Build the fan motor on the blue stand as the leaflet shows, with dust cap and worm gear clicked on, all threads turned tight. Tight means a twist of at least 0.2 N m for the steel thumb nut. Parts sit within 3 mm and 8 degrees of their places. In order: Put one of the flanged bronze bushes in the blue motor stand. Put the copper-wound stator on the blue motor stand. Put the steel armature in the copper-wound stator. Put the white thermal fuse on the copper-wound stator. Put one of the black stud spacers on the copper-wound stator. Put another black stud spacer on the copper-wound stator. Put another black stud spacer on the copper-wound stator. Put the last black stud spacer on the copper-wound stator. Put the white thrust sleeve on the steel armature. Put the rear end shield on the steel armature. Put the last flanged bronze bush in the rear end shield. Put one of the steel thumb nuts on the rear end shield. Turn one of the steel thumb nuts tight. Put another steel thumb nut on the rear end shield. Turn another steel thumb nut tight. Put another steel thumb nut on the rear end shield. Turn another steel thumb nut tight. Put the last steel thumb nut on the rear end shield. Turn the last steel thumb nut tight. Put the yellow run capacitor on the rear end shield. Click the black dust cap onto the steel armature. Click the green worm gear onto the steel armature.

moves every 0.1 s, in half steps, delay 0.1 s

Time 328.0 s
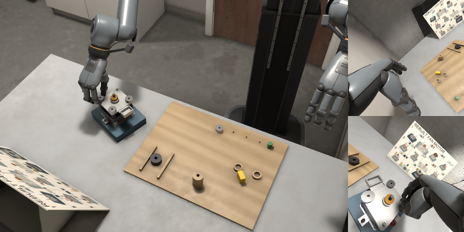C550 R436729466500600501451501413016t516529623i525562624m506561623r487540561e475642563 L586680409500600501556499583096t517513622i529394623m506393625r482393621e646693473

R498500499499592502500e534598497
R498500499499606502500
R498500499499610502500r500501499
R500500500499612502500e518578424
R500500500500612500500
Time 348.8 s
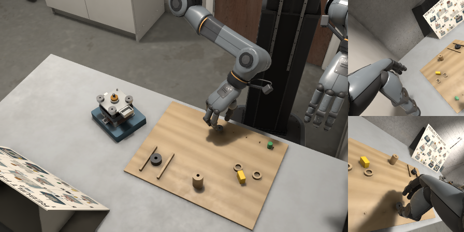C550 R532742448500600501415500448032t517523623i526571625m506570625r487540567e506693538 L585681409500600501556499583096t517513622i529394623m506393625r482393621e646693473

R498518501
R497532503
R497540503
R497536503
R499524502
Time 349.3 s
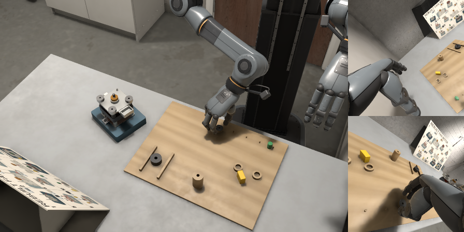C550 R532749449500600501415500448032t517523623i526571625m506570625r487540567e507693539 L585681409500600501556499583096t517513622i529394623m506393625r482393621e646693473

hold
R500502500
hold
Rt500505500i499494499m500494499
hold
R500500500t500505500i499494500m500494500
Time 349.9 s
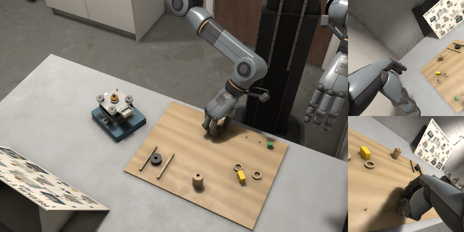C550 R532751449500600501415500448026t517525624i525568625m506567625r487540567e507693539 L585681409500600501556499583096t517513622i529394623m506393625r482393621e646693473

Rt500504500i500496500m500495500
Rt500504500i500496500m500495500
Rt500502500i500499500m500499500
Rt500508498i500497499m500497498r500500498
Rt501514496i500494498m500495497r500500497
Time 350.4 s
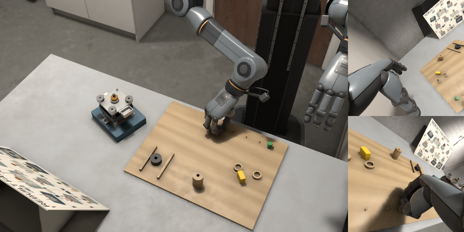C550 R532751449500600501415500448019t517527624i525564625m506563625r487540566e507693539 L585681409500600501556499583096t517513622i529394623m506393625r482393621e646693473

Rt501516495i499493498m500493497r500500497
Rt502516495i499492498m500492497r500500497
Rr500500497
Rt501514496r500500497
Rr500500497
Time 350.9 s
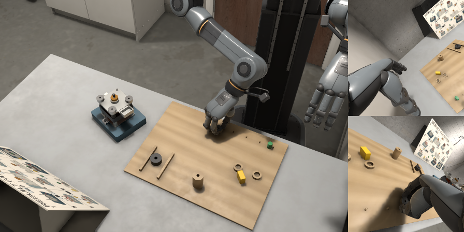C550 R532751449500600501415500448017t517530623i525563625m506563624r487540561e507693539 L585681409500600501556499583096t517513622i529394623m506393625r482393621e646693473

hold
Rr500501497
hold
hold
Rt502515496r500501499
R502500499
